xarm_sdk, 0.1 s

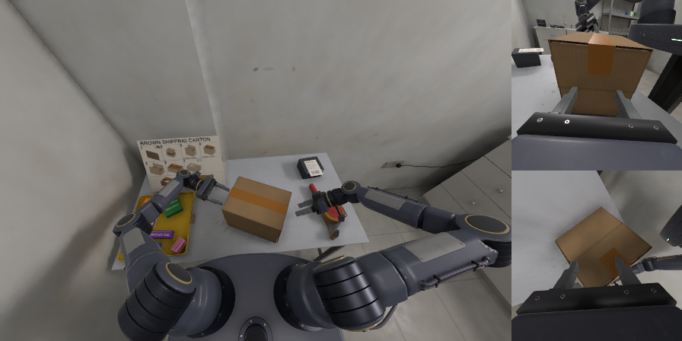R 368 -213 160, -1 80 -60, -73 41 55, 69. L 473 139 117, -38 -90 -21, -92 39 0, 71. Base. Camera 48 -3 867, 61 -2 -79, -4 -100 0
right.set_servo_cartesian([367.8, -213.1, 159.8, 137.3, 35.3, -147.2])
right.set_gripper_position(532)
left.set_servo_cartesian([472.8, 139.2, 116.8, -179.4, -78.0, -113.3])
left.set_gripper_position(548)
base.move(0.0, 0.0, 0.0)

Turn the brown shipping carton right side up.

right.set_servo_cartesian([349.3, -195.6, 150.5, 138.8, 52.8, -148.1])
left.set_servo_cartesian([472.9, 139.3, 116.6, -179.5, -78.0, -113.3])
